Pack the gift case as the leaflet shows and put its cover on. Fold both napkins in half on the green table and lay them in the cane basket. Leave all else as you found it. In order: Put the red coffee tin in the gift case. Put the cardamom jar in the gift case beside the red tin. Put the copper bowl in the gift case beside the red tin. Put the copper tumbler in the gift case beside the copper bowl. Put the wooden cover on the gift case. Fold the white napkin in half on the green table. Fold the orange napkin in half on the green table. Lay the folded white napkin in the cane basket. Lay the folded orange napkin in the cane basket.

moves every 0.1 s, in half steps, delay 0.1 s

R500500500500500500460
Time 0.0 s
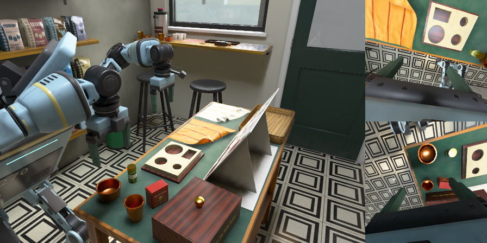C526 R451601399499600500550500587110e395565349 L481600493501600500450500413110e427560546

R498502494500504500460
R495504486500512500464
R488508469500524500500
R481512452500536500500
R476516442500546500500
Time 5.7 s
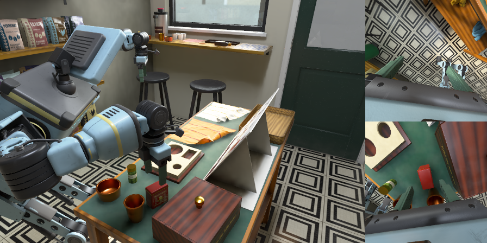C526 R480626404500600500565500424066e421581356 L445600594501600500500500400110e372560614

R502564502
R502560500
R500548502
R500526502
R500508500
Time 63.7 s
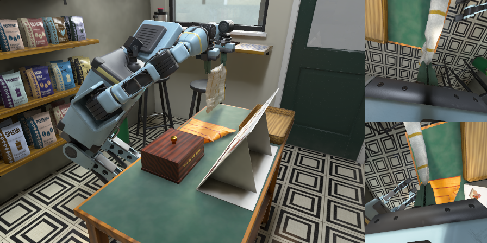C526 R536588570508599515587500450002e482561509 L562588619500600500413500550002e502566652

R561574464493500489500 L559574466495500490500e519530483
R567570463491500483500 L565570463491500483500e519532485
R567566461491500481500 L567566461489500481500e521538484
R569564461489500481500 L569566459488500479500
R571562461490500479500 L571566459488500479500
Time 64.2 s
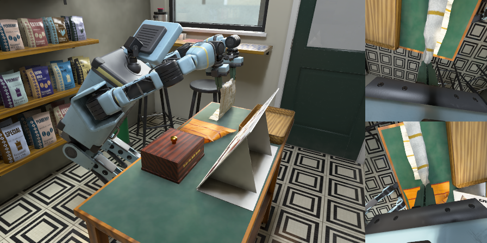C526 R552608560520598509586487451002e488570503 L579607609511599494414512549002e508576647

R567560463490500479500 L567562463487500481500
R552546470491500483500 L552548470491500483500
R536530481495500490500 L536532479495500488500
R517514491 L519514489496500494500
R504504498498500498500 L506504498
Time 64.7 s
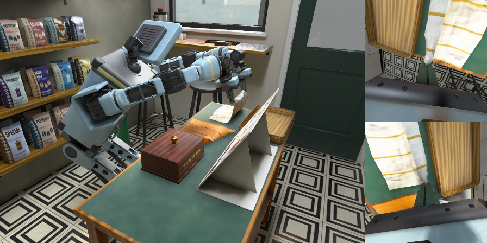C526 R568622551534594500583470453002e491577501 L594622600526596485417530548002e513585642

R500500500
hold
hold
R488510505 L487510507
R473520514 L473520516
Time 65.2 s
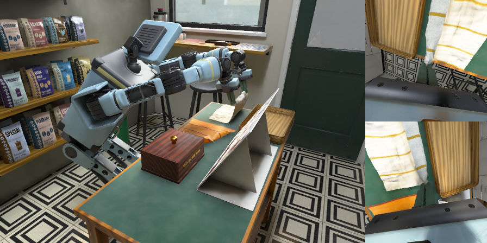C526 R569623551535594500582469453002e491578502 L595623600527595485417531547002e513586641

R460532525500498500500 L458532527500498500500
R450542530 L445542532e472510582
R445552532 L443550536498498500500
R450554530502498502500 L445552534498498502500
R454556529 L450554530
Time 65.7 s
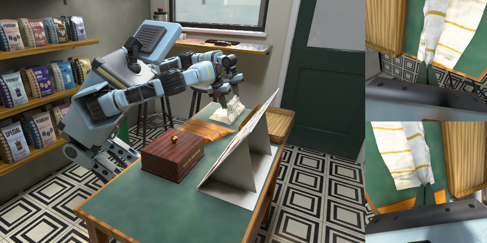C526 R559631557536593500583468454002e491578497 L585631606527595485417531546002e507589661

R458556525502498504500e504510502 L454556527502500504500
R462550521503498508500 L462548521503500508500
R471540518505500510500 L471540518505498510500
R477536512505500510500 L477536514507498511500
R481530511505500510500 L483530511505500508500
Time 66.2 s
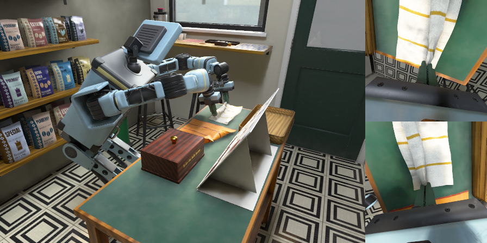C526 R547646564531595503585474454002e492582497 L572646614523597487415526546002e502594671

R490516505 L490516505504500506500
hold
R500500500
hold
hold
R500500500500500500520 L500500500500500500520
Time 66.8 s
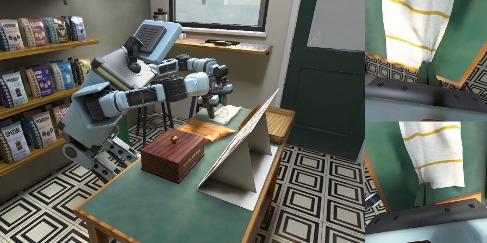C526 R544650566526596505586479453002e493585497 L570650615518598490414520546002e502595671

hold
hold
hold
R500496500 L500498500
R496480498 L498482500
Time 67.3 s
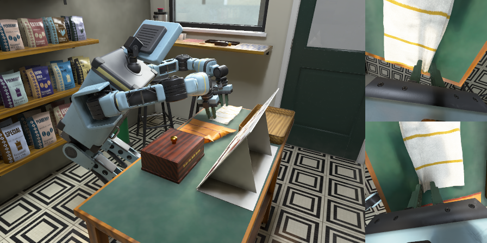C526 R544650566526596505586479453022e493585497 L570650615518598490414520546022e502595671

R488464493500500500518 L490462495500502500518e498478502
R468454476500500504500 L472452478502502502500e496470496
R447454454497502508500 L453454456504502504500e501472490
R433470435495504512500 L439468435504502506500e507480482
R423486426495504514500 L429484425503502508500e512482475
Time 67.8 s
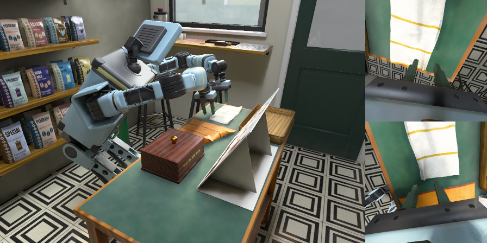C526 R539642562524597505586481453040e490578490 L565642612517598491414519547040e502590670

R419492424495504514500 L426494422505504508500e516484467
R418494422495504516500 L426494422505504508500e519482459
R418494422493506516500 L426492420503502508500e520478453
R417494424493506516500 L426494420503502508500
R417492424495504514500 L426494422503504508500
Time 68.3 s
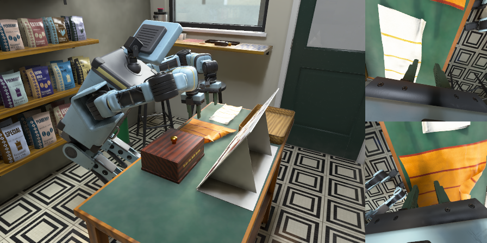C526 R516638540512599499586489450040e482573469 L544638589509599495414511550040e506585661

R418494422495504514500 L426494422503504508500
R420494422493504516500e459516429 L428492420505504508500e519478431
R423494428495504516500 L431494425505504508500
R438496441495504512500 L444494440504502506500
R457496459495502508500 L461496461
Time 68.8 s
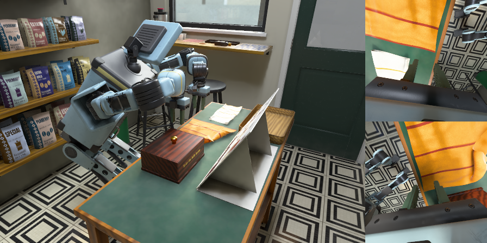C526 R494636520499600494585498447040e471574450 L523636567502600499416502554040e511580643

R477498480 L481498481500500502500
hold
hold
L500500502
hold
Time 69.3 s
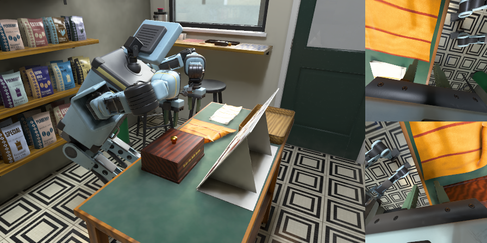C526 R488635514496600493584499446040e466575445 L518635562500600500416500554040e512579638

L500500500
R500500500
hold
R500502500 L500502500
R500516500 L500516500
R502534498 L500534500
R504550498 L502550502
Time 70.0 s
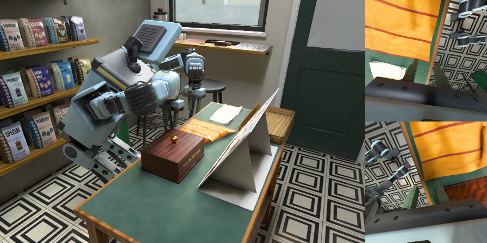C526 R488637514496600492584500446040e467576445 L518637562500600500416500554040e512580638

R504558498500502500500 L502556502
R502552498 L502550502500502500500
R502540498 L500540500
R500522500 L500524500
R500506500 L500512500
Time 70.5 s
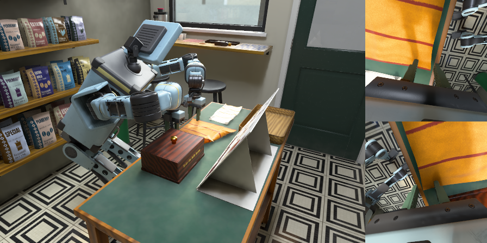C526 R488649514496600492584500446040e470583445 L519649562500600500416500555040e514588638

L500506502
hold
R500504500 L500506500500500502500
hold
R500504500
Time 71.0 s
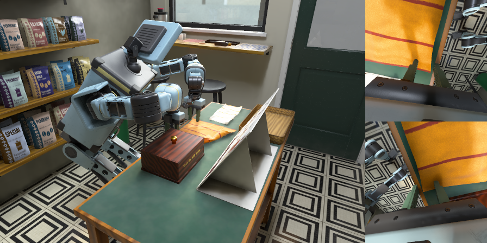C526 R488651514496600492584499446040e470584445 L518651562501600500416501555040e514588638

hold
hold
R502502500500500502460 L498506500500500502460
R504504502 L498506498
hold
L496506502502500502500
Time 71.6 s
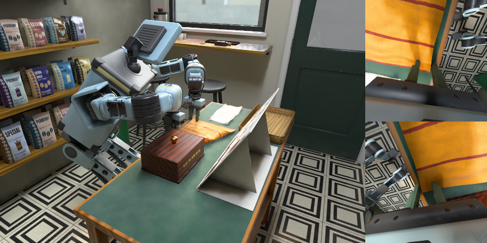C526 R489651514495600492584500445031e470584445 L519651562501600499416501555030e514588638

hold
R498502500 L496504502
R498488502 L498488502
R498472502 L498474502
R498476500 L500476500
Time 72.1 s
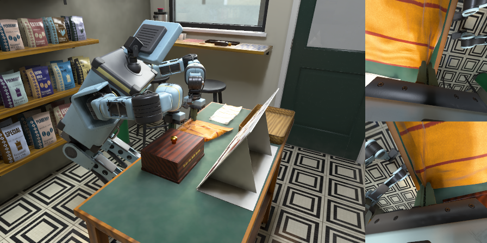C526 R489650514495600492584500446002e470583445 L518650562500600500416500555002e514588638

hold
hold
hold
hold
R506482494 L504482496500498500500
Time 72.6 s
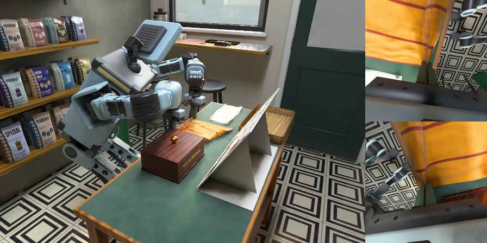C526 R489647514495600492584500446002e470582445 L518647562500600500416500554002e514587638

R515462489500498500500 L511462491
R525436482500496500500 L517438485500496500500
R532418476500494500500e477466492 L521418482500494500500e492458477
R534408474500494498500e476462496 L524408480e488450473
R532406478e482466501 L524406480500496498500
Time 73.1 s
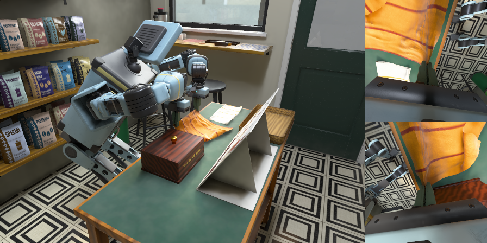C526 R495632509495600493586500448002e466577443 L522631558500600500414500551002e513581635

R527404482500498500500e487466507 L523404484
R523402486e489462513 L521402486500498500500
R521402490 L521402488
R519402489 L519402489
R517402489 L519404489
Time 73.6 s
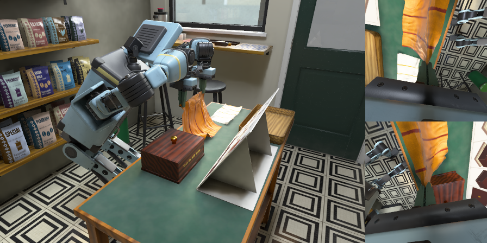C526 R501607505496600493586500450002e462567446 L528607554500600500413500550002e509569627

R517408491498498500500 L517408489e475458458
R513428493 L515426493
R508452495e497476518 L510450495
R506476498 L506478496
R504496498 L502498498
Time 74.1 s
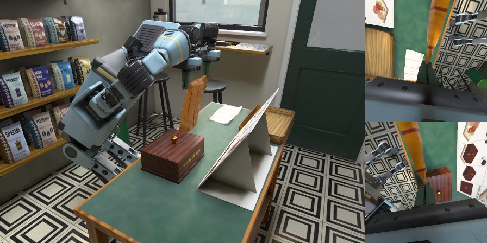C526 R505585503495600492587500451002e462559452 L532584552500600499413500550002e503560617

R510518495 L510518495
R521536488 L521534490
R538556479500500498500 L536556479500500498500
R550572472498500496500 L550572472498500496500
R561574466497500492500 L561576464497500492500e516538471
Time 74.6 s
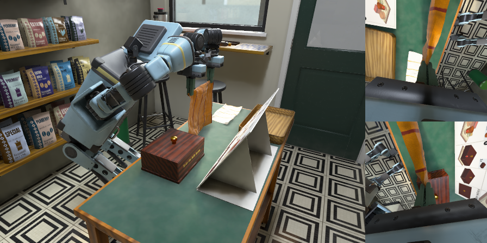C526 R511594499496600492587499450002e463563450 L537593549501600500413501550002e505564615

R567568463495500488500 L565570463493500489500e512534471
R569566461493500487500e511526493 L567566461491500487500e510534469
R571564461493500485500 L569566459491500485500
R571562461493500485500 L569564459493500485500
R567560463493500487500 L565562461493500487500
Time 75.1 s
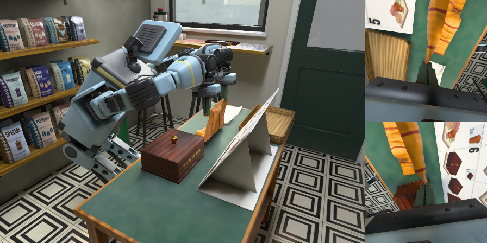C526 R529613489507599486586487451002e467572448 L556613538511599494414513550002e508574605

R552548472493500489500 L552548470493500487500
R536532481495500492500 L538532481
R517514491 L519516489496500496500
R504504496
L500500500500500498500
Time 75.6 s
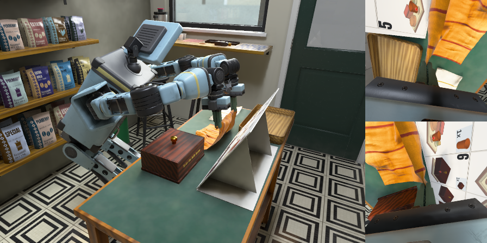C526 R539623483513597482585479451002e470578448 L566623532518598489415521549002e509583596

hold
hold
R485510509 L487508507
R471522518 L473520514
R454534525500502500500 L458532523500502502500e515496567
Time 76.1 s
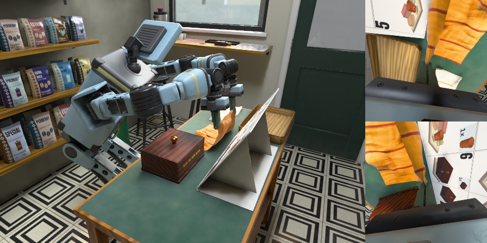C526 R537624484513597482585479451002e470578447 L564624533519598490415521549002e509582599

R442542530 L448542528500504502500
R437548531502504500500e485510481 L444548530
R440552530e491510487 L444552528500504500500
R444554528500504502500e497512492 L448554526500504502500
R450556526 L454556525500504502500
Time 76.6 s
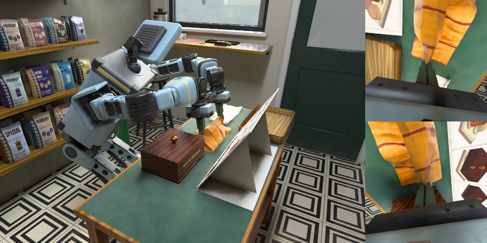C526 R522637492513597482583479449002e467581442 L550636541518598489417521551002e514583617

R458550521 L460550521
R469542516 L469540516
R475534514 L475534512
R481530511 L481530511
R490516505 L489516507
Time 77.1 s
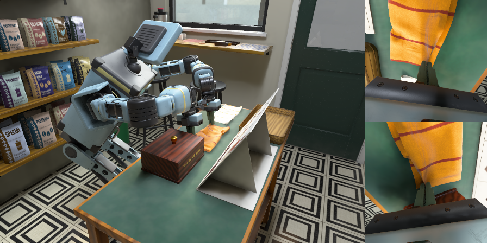C526 R512649497513597481583479448002e467585441 L541648545517598489417521552002e515588626

R496506502 L498504502
hold
hold
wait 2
R500498500500502500520 L500500500500500500520
hold
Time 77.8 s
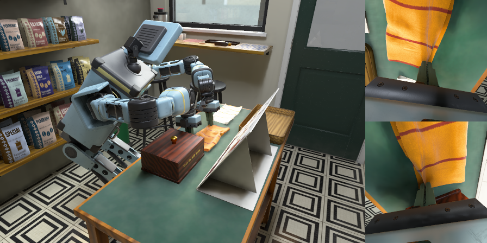C526 R512650498513597481583479448002e468587441 L541650546517598489417520552002e515589627

R500500500
hold
R500498500 L500498500
R500484504 L498482504e496484504
R499468510502498500518 L497464510500500500518
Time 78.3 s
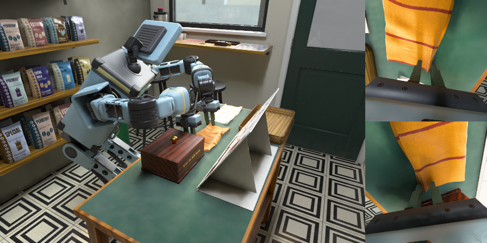C526 R511650498512597481582479447022e468586441 L540649546517598489417520552022e515589627

R502454530504496500500 L497452534502496502500
R508452551508494501500 L499454562504492506500
R516464575512490503500 L503468589503490508500
R521482592516486505500e540490551 L504484603503490508500e482492583
R523490600518486505500 L504492607505488510500e478492583
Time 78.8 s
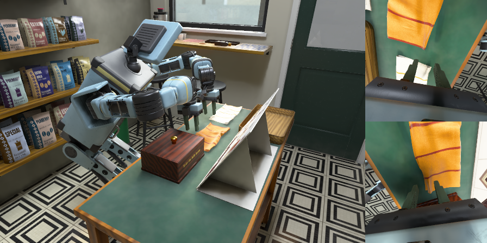C526 R514639511512599490586485451040e472582447 L540639562514599492414516548040e513584637

R523490600518486503500 L504490607505486510500e476498578
R523492598518486503500 L504490607505488510500e474506576
R523492598518486503500 L504492607505488510500e471504572
R523492598516486503500 L504492605505488510500e467504570
R521490592516488503500 L505490599505488508500e467506562
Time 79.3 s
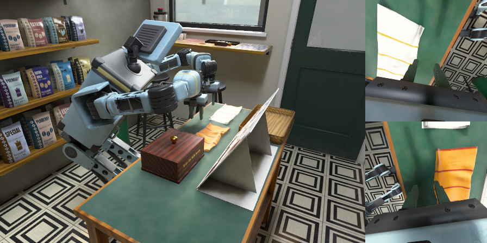C526 R521637539508599507592495462040e483582463 L541636591505600497408506538040e506583660

R517492571514490503500 L502496580506490506500e472506548
R513494547510492501500 L502496554504494504500
R506498525 L502496526
hold
L500500500
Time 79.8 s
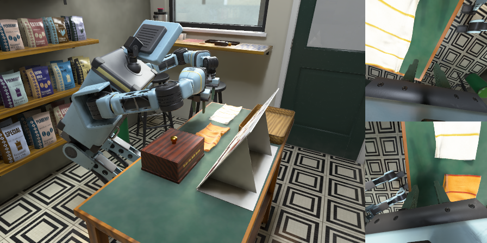C526 R524635553505599516595500468040e488584475 L542635607500600500405500532040e500585671

hold
L500500500500500502500
hold
B502501499
B508506495
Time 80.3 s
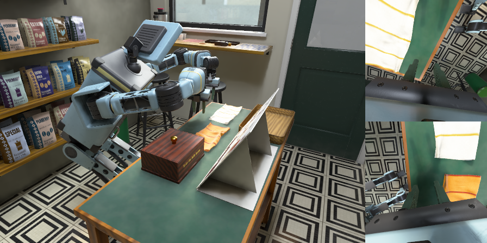C526 R524635553506598516595500468040e488584475 L542635607500600500405500532040e500585671

B517513489
B526520484
B533526480
B538530477
B541531475
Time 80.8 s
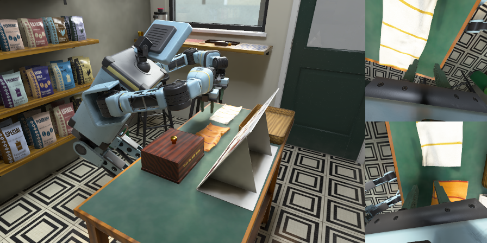C526 R537635554507598516593500463040e496584477 L558635606500600500407500537040e517585672

B541531475
B540530476
B537528477
B531524480
B524519485
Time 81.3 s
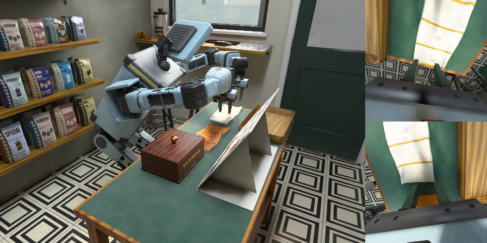C526 R561635553508599515589500455040e512584480 L586635604499600500411500546040e551585673

B516512491
B507505496
hold
hold
hold
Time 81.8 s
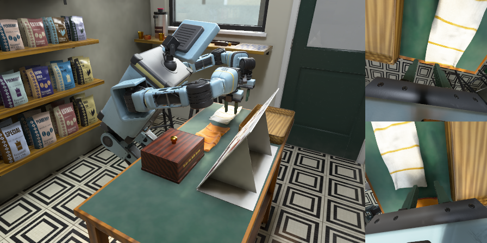C526 R566635552508598515588500452040e518584481 L593635602499600500412500548040e563585673

L502502500
hold
hold
hold
R500514502 L500514498
R498532502500502500500 L500530498
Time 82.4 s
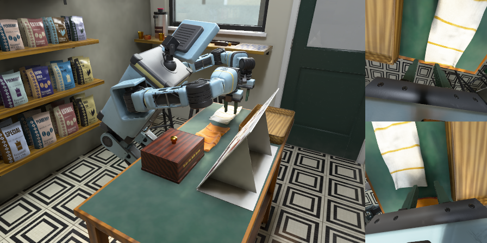C526 R566635553509598515588500452040e518584481 L593635602500600500412500548040e563585673

R498550504 L500546496500502500500
R498558504500502500500 L502554496
R496554506500502500500 L502552494500502500500
R496544504 L500542496
R498528502500502500500 L498528498500502500500
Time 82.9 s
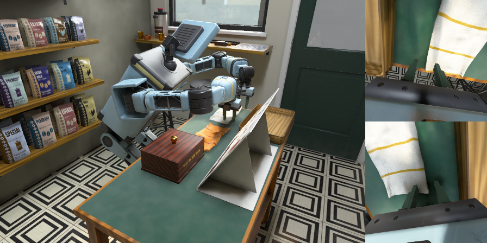C526 R566649554509599515587500451040e519590481 L594648601499600500413499549040e564590672

R500514502 L500512500
R500506502 L500504500
L500504500
L500504500
L500506500
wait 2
R498506506500500500460 L494504502500500500460
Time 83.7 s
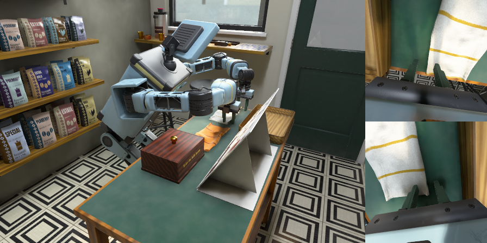C526 R565651554509599515587500450040e519592481 L594651601500600500413500550040e565592672

R493506510 L488504503
R489506509 L490504503
R492506505 L494504504
R496506502
R500504500 L498502502
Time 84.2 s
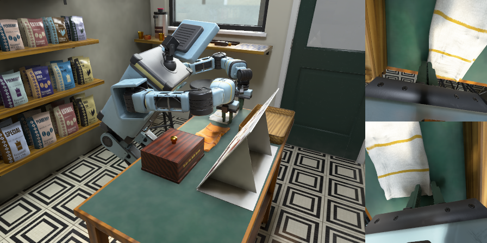C526 R564651556509598515587500450019e520592481 L591651602500600500413500550002e564592673

R500488500 L498488502500500500500
R496476500 L498472500
R498482498 L500476498
hold
hold
